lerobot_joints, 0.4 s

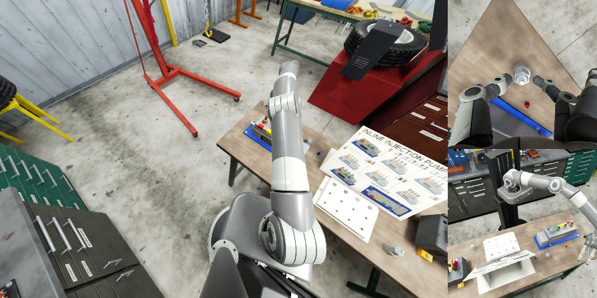R joints -21 73 -34 42 9 85 41, 807 119 64, 0 -1 -100, 38 -93 0, 42, tips 0 -34 176, 30 125 157, 0 32 178, -30 125 157. Torso joints 818. Base. Camera 2 180 820, 46 17 -87, 35 -94 0
{"j1.pos": -20.6, "j2.pos": 73.3, "j3.pos": -33.5, "j4.pos": 41.6, "j5.pos": 8.8, "j6.pos": 85.3, "j7.pos": 41.0, "grip.pos": 28, "thumb_x.pos": 0.0, "thumb_y.pos": -33.5, "thumb_z.pos": 175.9, "index_x.pos": 30.3, "index_y.pos": 124.7, "index_z.pos": 156.9, "middle_x.pos": 0.0, "middle_y.pos": 31.7, "middle_z.pos": 178.2, "ring_x.pos": -30.3, "ring_y.pos": 124.6, "ring_z.pos": 156.8, "t1.pos": 818.3, "forward.pos": 0.0, "left.pos": 0.0, "turn_left.pos": 0.0}

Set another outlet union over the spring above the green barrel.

{"j1.pos": -20.5, "j2.pos": 74.0, "j3.pos": -33.2, "j4.pos": 41.9, "j5.pos": 9.5, "j6.pos": 83.8, "j7.pos": 41.5, "grip.pos": 13, "thumb_x.pos": 0.0, "thumb_y.pos": -26.4, "thumb_z.pos": 174.8, "index_x.pos": 30.3, "index_y.pos": 123.1, "index_z.pos": 157.5, "middle_x.pos": 0.0, "middle_y.pos": 21.7, "middle_z.pos": 176.5, "ring_x.pos": -30.3, "ring_y.pos": 123.5, "ring_z.pos": 157.9, "t1.pos": 818.3, "forward.pos": 0.0, "left.pos": 0.0, "turn_left.pos": 0.0}
